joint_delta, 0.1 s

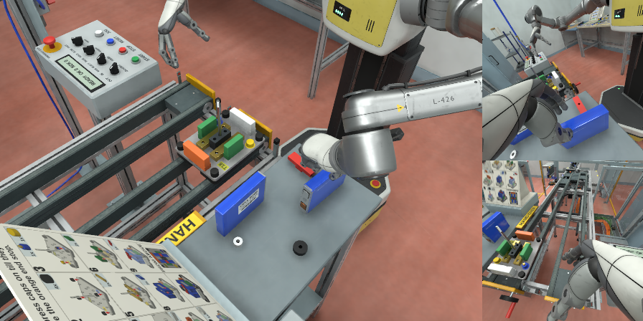R joints 44 65 -22 105 -97 82 -127, 564 -228 173, -25 46 -85, 96 -1 -29, 104, tips 9 -10 133, 25 112 135, 7 113 135, -11 113 131. L joints 92 75 -92 96 144 -68 -60, 568 292 142, -24 -1 -97, -2 100 -1, 37, tips 14 -24 134, 26 -77 136, 7 -77 135, -11 -43 71. Torso joints 701. Base. Camera 1049 573 815, -41 -48 -78, -77 64 0

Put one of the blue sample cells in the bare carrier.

L495498500497499498498501t500500500r500499500
